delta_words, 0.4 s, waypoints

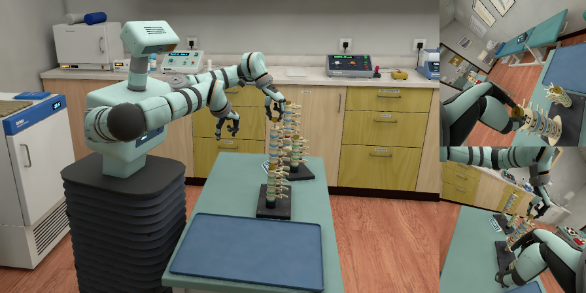R 16 439 1228, -15 97 20, 80 0 60, 31, tips 13 10 105, 13 69 106, 5 37 62. L 185 421 1348, 0 100 0, -82 0 57, 9, tips 13 -25 104, 13 -55 105, 5 -38 53. Base. Camera 724, 0 36 93, 100 1 0

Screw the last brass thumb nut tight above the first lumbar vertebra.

R right 1 away 1t500499500i500500500m500500500 L down 1 away 1 close 9t501485495i502516495m500500500 B500500500
